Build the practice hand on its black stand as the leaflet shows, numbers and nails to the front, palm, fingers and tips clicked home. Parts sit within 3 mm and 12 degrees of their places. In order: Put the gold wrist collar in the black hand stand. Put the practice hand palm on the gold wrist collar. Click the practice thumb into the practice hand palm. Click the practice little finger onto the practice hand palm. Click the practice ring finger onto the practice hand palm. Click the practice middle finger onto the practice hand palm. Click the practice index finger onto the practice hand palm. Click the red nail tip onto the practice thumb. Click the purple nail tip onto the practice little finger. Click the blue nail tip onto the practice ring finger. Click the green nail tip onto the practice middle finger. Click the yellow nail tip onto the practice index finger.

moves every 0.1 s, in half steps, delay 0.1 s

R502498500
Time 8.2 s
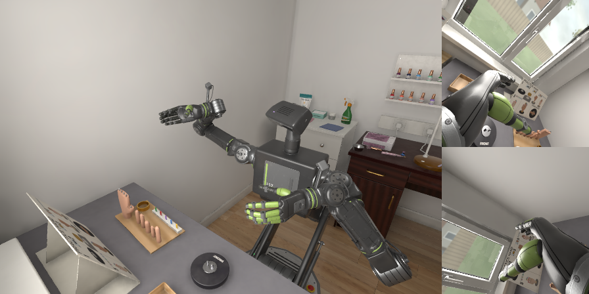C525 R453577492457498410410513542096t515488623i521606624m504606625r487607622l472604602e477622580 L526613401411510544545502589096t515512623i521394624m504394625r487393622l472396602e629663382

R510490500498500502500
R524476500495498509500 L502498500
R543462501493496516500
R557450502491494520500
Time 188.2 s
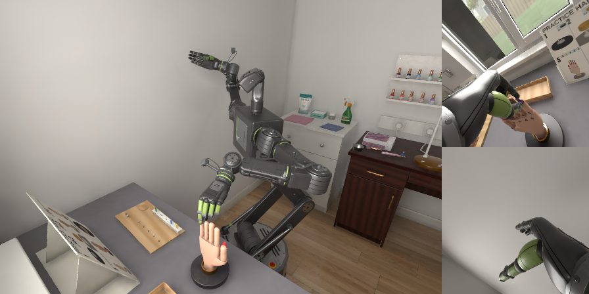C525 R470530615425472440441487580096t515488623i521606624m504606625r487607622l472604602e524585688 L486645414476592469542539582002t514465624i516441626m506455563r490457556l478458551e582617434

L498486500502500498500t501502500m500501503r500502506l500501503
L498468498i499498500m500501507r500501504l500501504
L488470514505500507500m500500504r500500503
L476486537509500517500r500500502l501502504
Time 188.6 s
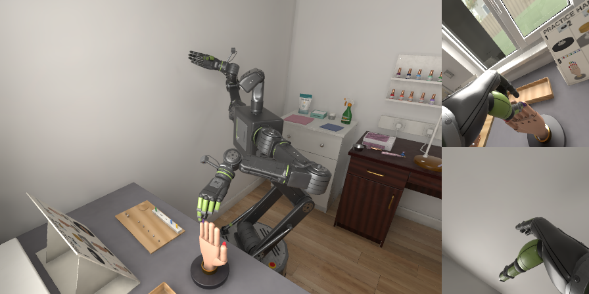C525 R470530615425472440441487580096t515488623i521606624m504606625r487607622l472604602e524585688 L485640415475592471541537583004t515467624i516439626m506457570r490459561l478459555e581616433

L465508553512502524500m500500502r500500502
L458526560515502528500m500500502r500500502l501501503
L455536567515502528500t500501501m500500502r500500502
L453542571515504526500m500500502r500500502
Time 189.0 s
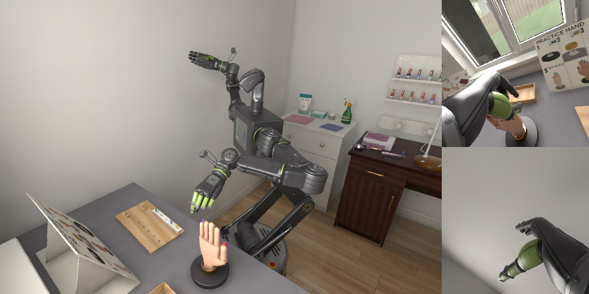C525 R470530615425472440441487580096t515488623i521606624m504606625r487607622l472604602e524585688 L477643426459589479535537586004t515467624i515439626m506457571r490459564l478461558e579616432

L452546571513506516500m500500502r500500502
L450548572509506505500m500500502
L450550572505506493500
Re500500500 L449550570501508482500e392492498
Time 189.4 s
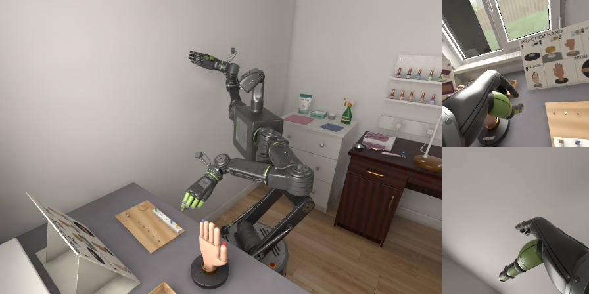C525 R470530615425472440441487580096t515488623i521606624m504606625r487607622l472604602e524585688 L466654442451586488536533588005t515468625i515439626m506457574r490459566l479461559e567615430

L453548567499508474500
L456544560496508468500
L459544558494508467500
L461542557494508467500
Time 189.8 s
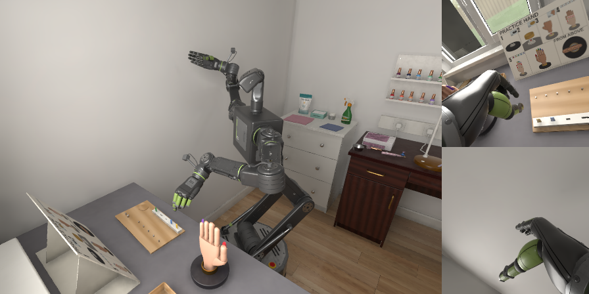C525 R470530615425472440441487580096t515488623i521606624m504606625r487607622l472604602e524585688 L456666457471595489548524584005t515468625i515439626m506457574r490459566l479461559e537614432

L463544553495508468500
L465542545495508472500
L477540528497504480500
L489534508
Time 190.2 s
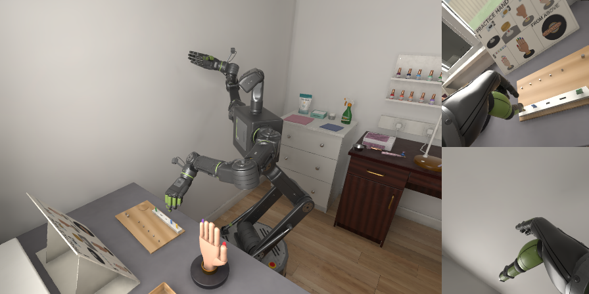C525 R470530616425472440441487580096t515488623i521606624m504606625r487607622l472604602e524585688 L450676467491599486556516581005t515468625i515439626m506457574r490459566l479461559e520615439

L498522498
L502510498
hold
hold
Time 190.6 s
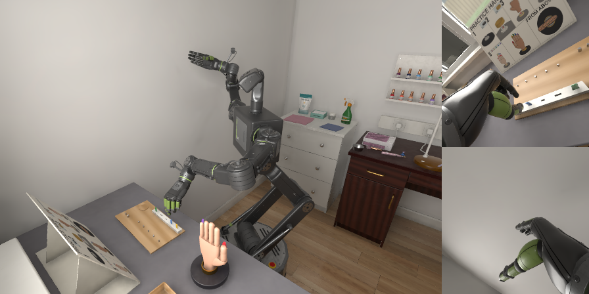C525 R470530615425472440441487580096t515488623i521606624m504606625r487607622l472604602e524585688 L449679466491599486556516581005t515468625i515439626m506457574r490459566l479461559e519617439

hold
L497512496500502500500
L493528493500502502500t500499500
L492534491
L495532495i500501500
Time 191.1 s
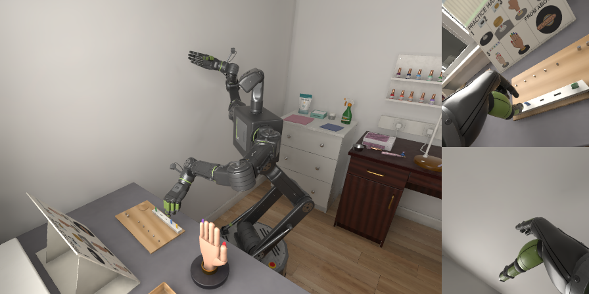C525 R470530615425472440441487580096t515488623i521606624m504606625r487607622l472604602e524585688 L448683466491599486557516581005t515467625i515439626m506457574r490459566l479461559e519619440

L497528496
L502524500
L502512500i500501500
hold
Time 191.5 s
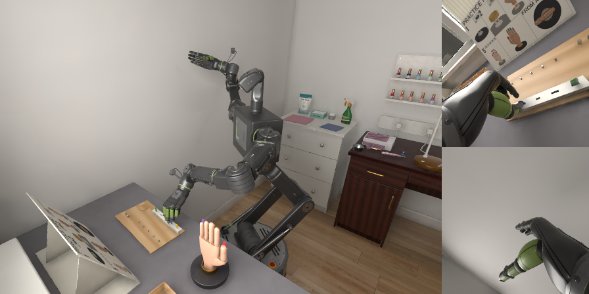C525 R470530615425472440441487580096t515488623i521606624m504606625r487607622l472604602e524585688 L448689465491599487557516581004t515467625i515440626m506457574r490459566l479461559e518621440

L500500500
Lt500493500i501506500
hold
Lt500493500i501506500
Lt500496499i500505499
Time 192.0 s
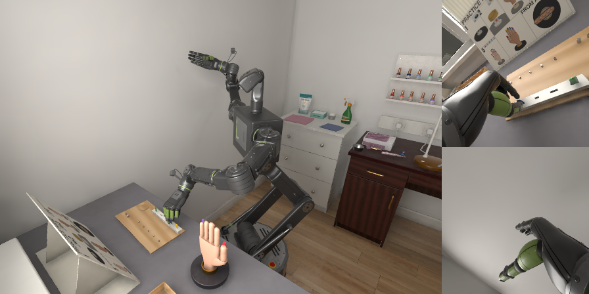C525 R470530615425472440441487580096t515488623i521606624m504606625r487607622l472604602e524585688 L448689465490599487557516581000t515462625i516445626m506457574r490459566l479461559e518621440

Lt501493498i501506498m500500499r500500499
Lt501490496i502510496m500500497r500500497l501500497
hold
Lt500490497m500500497r500500497
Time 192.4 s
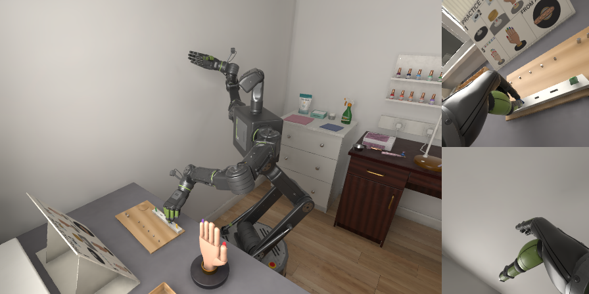C525 R470530615425472440441487580096t515488623i521606624m504606625r487607622l472604602e524585688 L448689465490599487557516581000t515460625i517447625m506457572r490459564l479461558e518621440

Lt501490497m500500497r500500497l501500498
Lm500500497l500500498
hold
L502496500i501509497m500500497r500499497l500500498
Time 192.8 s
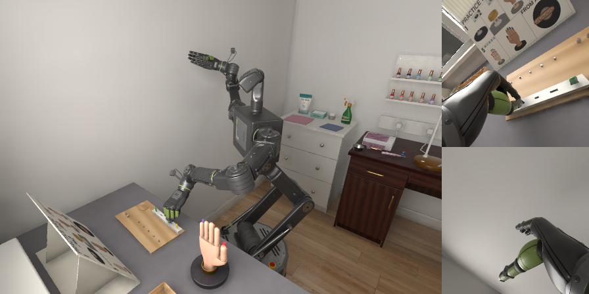C525 R470530615425472440441487580096t515488623i521606624m504606625r487607622l472604602e524585688 L448689465490599487557516581000t515460625i517447625m506457568r490460561l479461555e518621440

L502480498e502484498
L502464498m500500497r500499497l500499498
L507456491
L515454481m500499497r500499498l500499498
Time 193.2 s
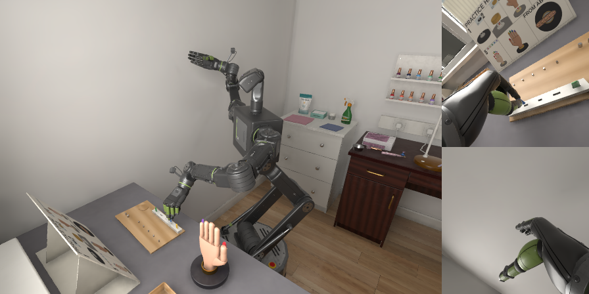C525 R470530615425472440441487580096t515488623i521606624m504606625r487607622l472604602e524585688 L448683464490599487557517581000t515460625i517447626m507456565r490459558l478460553e520618439

L528446465
L538440449498498500500
L545436441498496502500m500499499r499499499l500499499
L546434439
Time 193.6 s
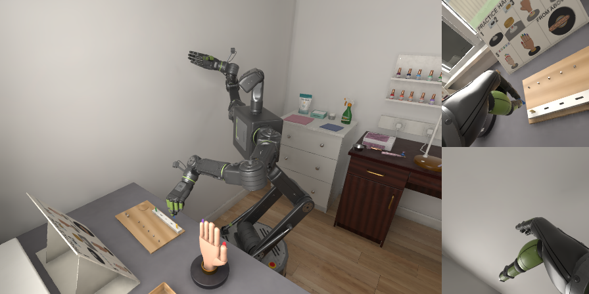C525 R470530615425472440441487580096t515488623i521606624m504606625r487607622l472604602e524585688 L456670454490598486555518581000t515460625i517447626m507455563r490458556l478459551e533613433

L546432439500498500500
L546432439500496500500
L545434441
L545434441500498500500
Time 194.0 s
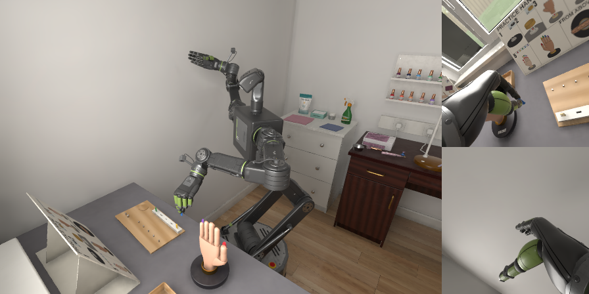C525 R470530615425472440441487580096t515488623i521606624m504606625r487607622l472604602e524585688 L466656441489598485554518582000t515460625i517447626m507455563r489457556l478459551e551611430

L544434440500496500500
L546432439
L544432440498496500500
L545434441
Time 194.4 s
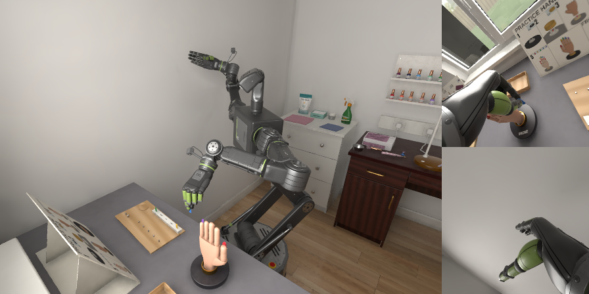C525 R470530615425472440441487580096t515488623i521606624m504606625r487607622l472604602e524585688 L476641428489598485552519584000t515460625i517447626m507455563r489457556l478459551e565612430

L543442444500498500500
L541454446500498500500
L536476449
L531498456
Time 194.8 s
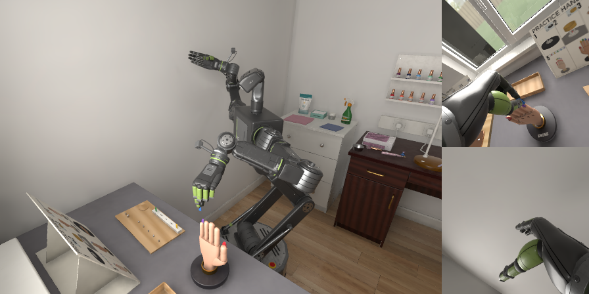C525 R470530615425472440441487580096t515488623i521606624m504606625r487607622l472604602e524585688 L484632417489598484551519584000t515460625i517447626m507455563r489457556l478459551e572613431

L526508463500498500500
L518510475
L510506486
L503502493
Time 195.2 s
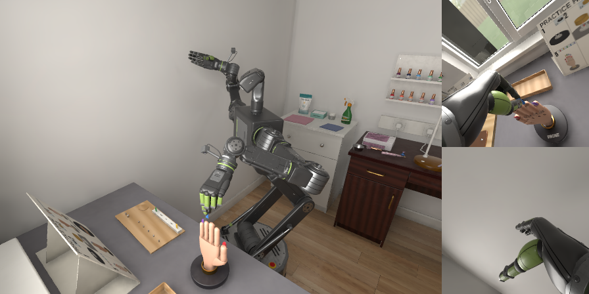C525 R470530615425472440441487580096t515488623i521606624m504606625r487607622l472604602e524585688 L490633410489598485550519585000t515460625i517447626m507455563r489457556l478459551e580616433

hold
hold
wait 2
L496500503
L494500503
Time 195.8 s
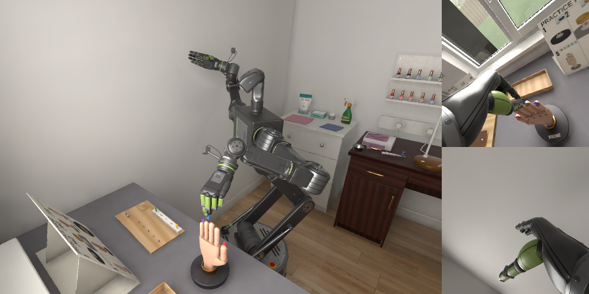C525 R470530615425472440441487580096t515488623i521606624m504606625r487607622l472604602e524585688 L490633410489598484550519585000t515460625i517447626m507455563r489457556l478459551e580616433

hold
hold
hold
L498502502
L499506504
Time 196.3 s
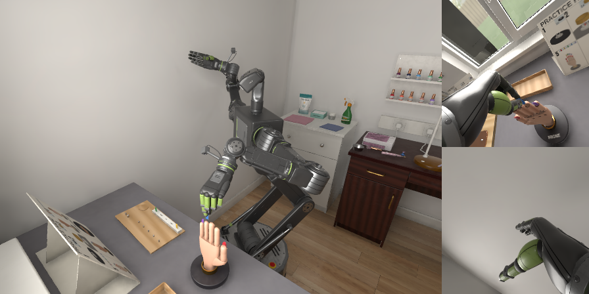C525 R470530615425472440441487580096t515488623i521606624m504606625r487607622l472604602e524585688 L490634410489598484550519585000t515460625i517447626m507455563r489457556l478459551e579616433

L499508504500500502500
L498508502
L498508500
L496508499502498500500
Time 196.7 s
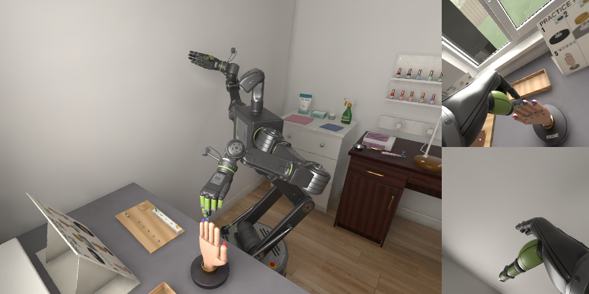C525 R470530615425472440441487580096t515488623i521606624m504606625r487607622l472604602e524585688 L490636410488598484550519585000t515460625i517447626m507455563r489457556l478459551e581616433

L496508499
L496506499500500500500
L498506498
L498506500
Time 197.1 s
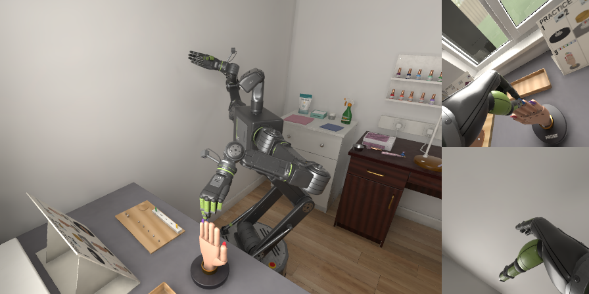C525 R470530615425472440441487580096t515488623i521606624m504606625r487607622l472604602e524585688 L489637410488598485549519585000t515460625i517447626m507455563r489457556l478459551e580616433

L498506502
L500506502
L500508502t502491497
L498510500
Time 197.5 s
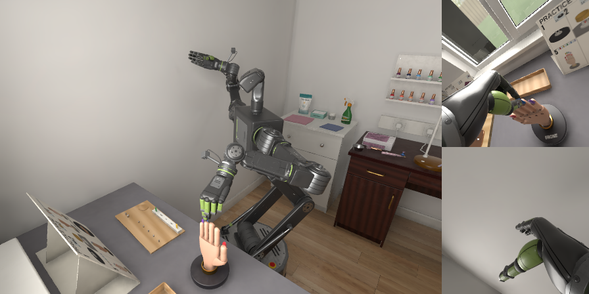C525 R470530615425472440441487580096t515488623i521606624m504606625r487607622l472604602e524585688 L490638410488598485549519585000t515459624i517447626m507455563r489457556l478459551e581617433

L496498501
hold
hold
hold
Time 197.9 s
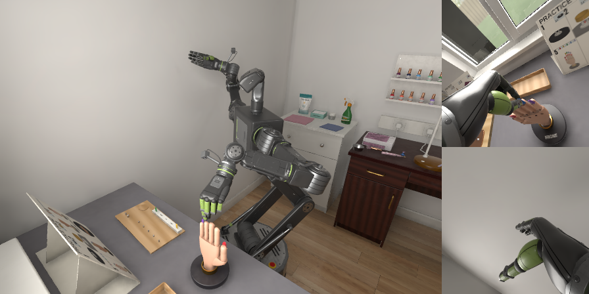C525 R470530615425472440441487580096t515488623i521606624m504606625r487607622l472604602e524585688 L489638410488598485549519585000t515459624i517446626m507455563r489457556l478459551e581616433

hold
hold
L498498500
L498494500
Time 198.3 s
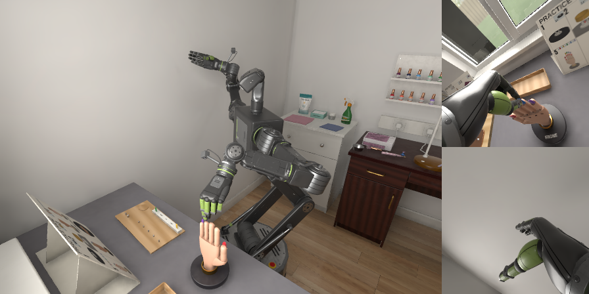C525 R470530615425472440441487580096t515488623i521606624m504606625r487607622l472604602e524585688 L489638410488598485549519585000t515459624i517446626m507455563r489457556l478459551e581616433

L498492500
L500492500500500502500
L500496498
L500500498
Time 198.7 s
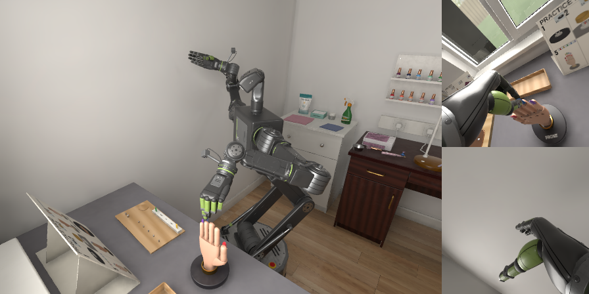C525 R470530615425472440441487580096t515488623i521606624m504606625r487607622l472604602e524585688 L490637410487598485549519585000t515459624i517446626m507455563r489457556l478459551e581616433

L500504500
L500506502
L498506502
L498506502
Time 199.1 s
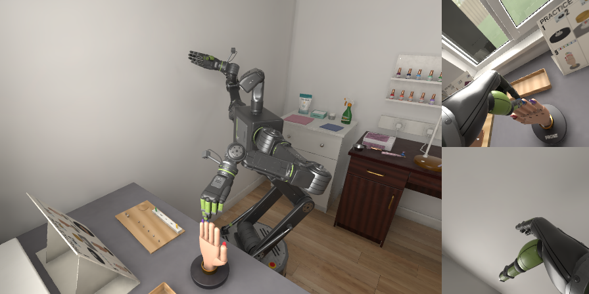C525 R470530615425472440441487580096t515488623i521606624m504606625r487607622l472604602e524585688 L490638410487598485549519585000t515459624i517446626m507455563r489457556l478459551e582617433

L498508500
L498510500
L498500500
hold
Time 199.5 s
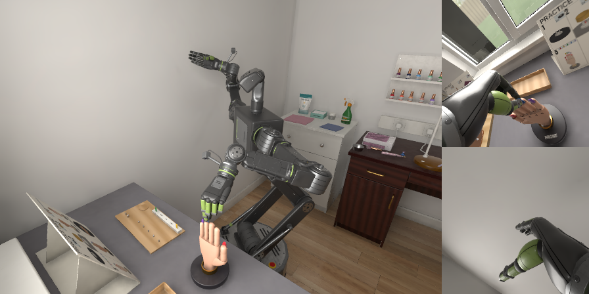C525 R470530615425472440441487580096t515488623i521606624m504606625r487607622l472604602e524585688 L490638410487598485549519585000t515459624i517446626m507455563r489457556l478459551e582617433

hold
hold
hold
hold
